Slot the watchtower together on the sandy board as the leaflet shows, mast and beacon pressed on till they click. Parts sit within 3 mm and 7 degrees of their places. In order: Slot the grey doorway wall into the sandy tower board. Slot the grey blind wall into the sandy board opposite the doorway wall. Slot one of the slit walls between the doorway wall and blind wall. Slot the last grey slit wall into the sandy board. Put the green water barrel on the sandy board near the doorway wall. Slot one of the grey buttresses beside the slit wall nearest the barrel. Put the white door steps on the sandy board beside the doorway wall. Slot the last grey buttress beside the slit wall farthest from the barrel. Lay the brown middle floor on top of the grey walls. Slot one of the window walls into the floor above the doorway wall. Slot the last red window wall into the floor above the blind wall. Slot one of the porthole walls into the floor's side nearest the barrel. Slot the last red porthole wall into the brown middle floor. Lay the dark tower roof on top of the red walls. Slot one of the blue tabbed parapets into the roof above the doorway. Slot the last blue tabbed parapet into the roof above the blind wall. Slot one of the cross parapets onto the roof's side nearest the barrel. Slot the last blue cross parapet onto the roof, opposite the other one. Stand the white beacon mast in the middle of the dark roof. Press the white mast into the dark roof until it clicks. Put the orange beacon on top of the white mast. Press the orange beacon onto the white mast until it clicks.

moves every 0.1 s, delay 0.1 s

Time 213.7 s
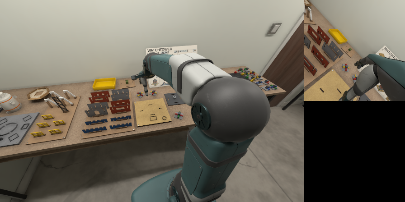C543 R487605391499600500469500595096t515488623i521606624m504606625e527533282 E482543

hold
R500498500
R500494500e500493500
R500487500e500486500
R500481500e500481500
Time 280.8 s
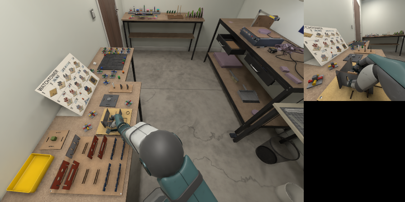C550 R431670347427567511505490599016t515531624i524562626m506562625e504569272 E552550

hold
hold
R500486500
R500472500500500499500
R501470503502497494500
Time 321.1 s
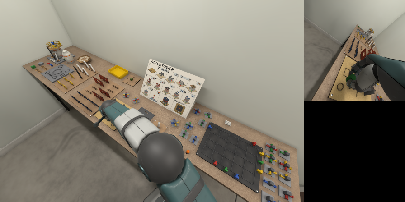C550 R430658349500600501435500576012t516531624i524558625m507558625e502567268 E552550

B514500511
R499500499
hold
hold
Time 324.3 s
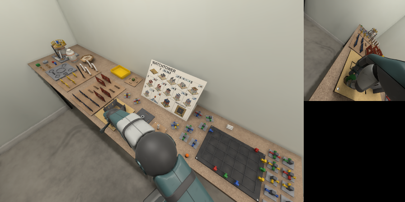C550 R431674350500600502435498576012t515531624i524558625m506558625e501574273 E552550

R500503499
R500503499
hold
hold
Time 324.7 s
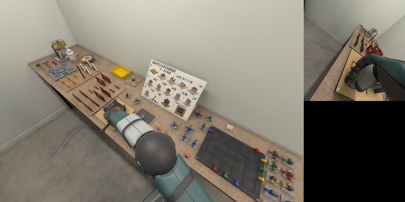C550 R431675350500600502435498576012t515531624i524558625m506558625e500574273 E552550

Rt500511497i499496499m500493497
Rt500504499i500499500m500498499
Rt500499500i500501500m500501500
Rt500497500i500503500m500503500
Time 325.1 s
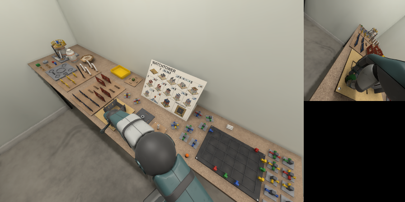C550 R431675350500600502435498576012t515531624i524559626m506558625e500574273 E552550

Rt500495500i500505500m500505500
Rt500487499i501515499m500515499
Rt500491500i500512500m500513500
Rt500495500m500509500
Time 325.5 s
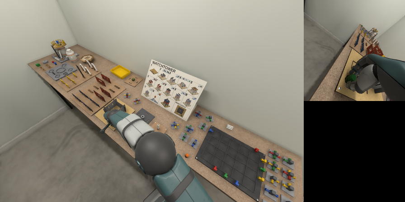C550 R431675350500600502435498576030t515522624i525568625m506568625e500574273 E552550

Ri499502500
hold
hold
Rt500501500
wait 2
R500488500
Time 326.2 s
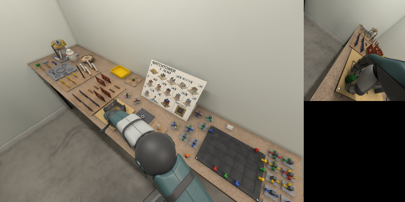C550 R431675350500600502435498576037t515521624i524573625m506573625e500574273 E552550

R501474500
R504463498500501501500
R508462494499503502500t500506500i500495500m501494500
R520475485497507503500t500511500i500489500m501488500
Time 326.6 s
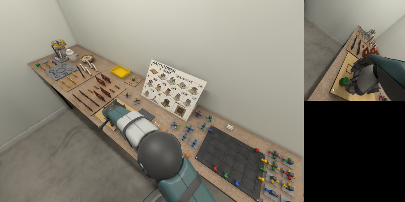C550 R432664349499600502436498576037t515521624i524573625m506573625e503569271 E552550

R533490477496510505500t500508500i500492500m500492500
R540498472495512506500t501505499i500498500m500498499
R541500470495513506500t500503500i500497500m500497500
R541501471495514507500t500503499i500498499m500497499
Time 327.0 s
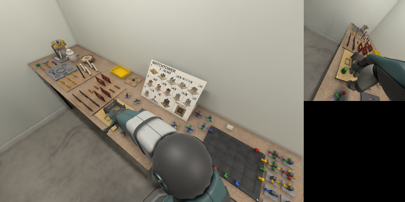C550 R448659337489599497451498587019t515530624i524565625m507565625e513553261 E552550

R539501473495513506500t501508498i499495499m500494499
R531501479496510504500t500501500i500499500m500499500
R521501486497507503500t500505499i500498500m500498500
R510500493498504501500t499498501i500502501m500500501
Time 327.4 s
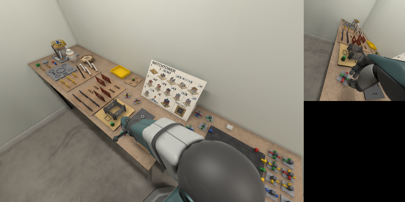C550 R460659329481598494464499593011t516535623i523561625m507560625e519546256 E552550

Rt500505499i500498500m500497499
Rt500497501i500500501m500501500
hold
hold
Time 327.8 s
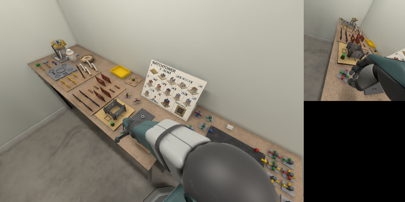C550 R462659327480598493466500594009t515536623i524561625m507560624e521545255 E552550

Rm500501501 B496500495
B489500486
B481500475
R500500499 B474501464
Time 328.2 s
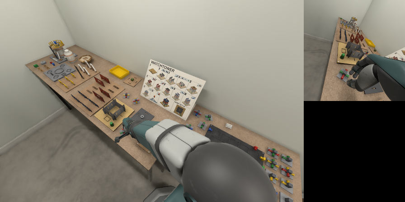C550 R462659327481598493466500594013t515533624i524561626m507561626e521545255 E552550

R501500500 B467501454
B460502447
B454503440
R500500500 B449503434
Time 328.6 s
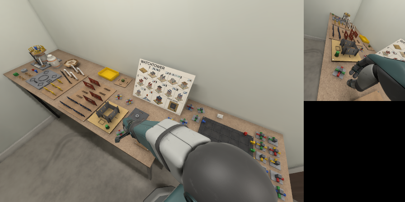C550 R462659328481598493466500594013t515533624i524561626m507561626e521545255 E552550

B444504430
B441504424
B439505421
B437505420
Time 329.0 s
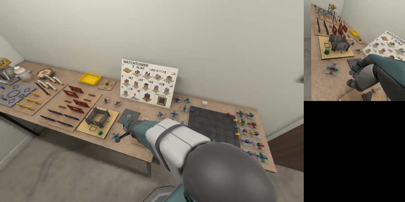C550 R462659328481598493466500594013t515533624i524561626m507561626e522545257 E552550

B437505420
R500500500 B437505421
B438505421
B441505426
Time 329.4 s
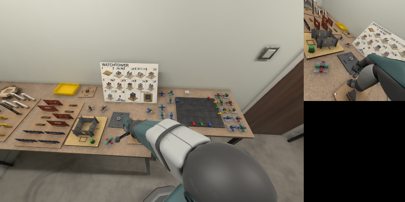C550 R462659328481598493466500594013t515533624i524561626m507561626e521545255 E552550

B444505431
B447504436
B453504443
R500500500 B459503450
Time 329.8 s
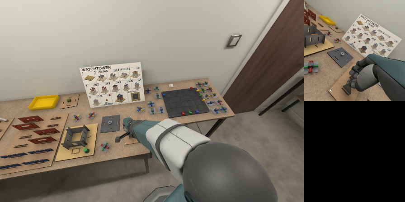C550 R463659328481598493466500594013t515533624i524561626m507561626e521545256 E552550

B465503458
B472502467
R500500500 B479502476
R500500500 B487501485
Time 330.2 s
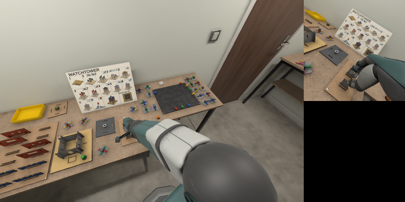C550 R462659328481598493466500594013t515533624i524561626m507561626e521545255 E552550

B494501494
R500500500
hold
hold
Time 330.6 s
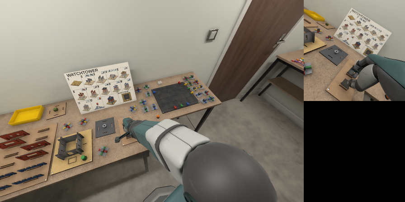C550 R462659327481598493466500594013t515533624i524561626m507561626e521545255 E552550

hold
hold
hold
hold
